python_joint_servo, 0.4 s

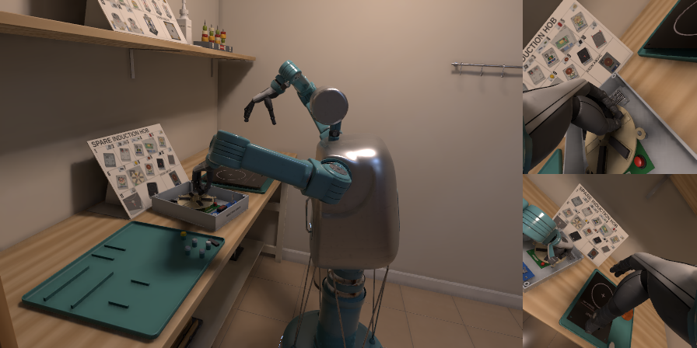R joints 153 36 -85 110 104 -98 75, 425 -121 329, 0 0 -100, 100 0 0, 96, tips 15 -12 123, 21 106 124, 4 106 125. L joints 124 25 -111 102 68 -59 73, 592 60 64, 2 0 -100, -97 22 -2, 9, tips 15 -34 125, 24 -59 125, 6 -57 126. Torso joints 192. Base. Camera 82 1102 529, 24 -92 -32, -96 -27 6
right.servo_j([2.679, 0.628, -1.483, 1.916, 1.817, -1.713, 1.314])
right.gripper.move(0.096)
right.move_thumb(0.015, -0.012, 0.123)
right.move_index(0.021, 0.106, 0.124)
right.move_middle(0.004, 0.106, 0.125)
left.servo_j([2.168, 0.444, -1.932, 1.774, 1.195, -1.033, 1.276])
left.gripper.move(0.009)
left.move_thumb(0.015, -0.034, 0.125)
left.move_index(0.024, -0.059, 0.125)
left.move_middle(0.006, -0.057, 0.126)
torso.move(0.192)
base.move(0.000, 0.000, 0.000)

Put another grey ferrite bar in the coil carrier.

left.servo_j([2.153, 0.442, -1.933, 1.774, 1.179, -1.019, 1.282])
left.gripper.move(0.000)
left.move_thumb(0.014, -0.041, 0.123)
left.move_index(0.024, -0.057, 0.125)
left.move_middle(0.006, -0.051, 0.123)
